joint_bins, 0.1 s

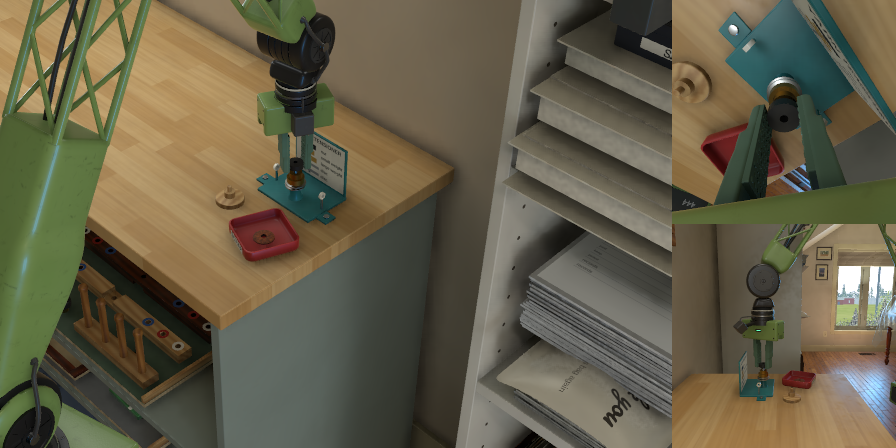R joints 5 25 121 0 34 -55, 684 -54 62, 0 0 -100, 77 -64 0, 24. Torso joints 470. Camera -538 -833 1130, 67 39 -63, 52 -86 3

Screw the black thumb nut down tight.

128 128 128 128 128 159 35 128
